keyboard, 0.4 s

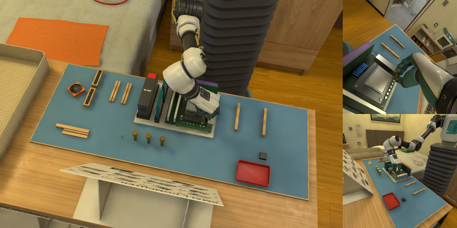R 163 1015 686, 0 100 1, 99 0 -11, 8, tips 14 35 124, 24 59 125, 6 58 125, -10 40 62, -21 39 56. Base. Camera 1113, 4 83 55, 100 -5 0

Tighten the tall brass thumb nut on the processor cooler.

> e31 x8 ring 0 1 -3 little -1 0 -2
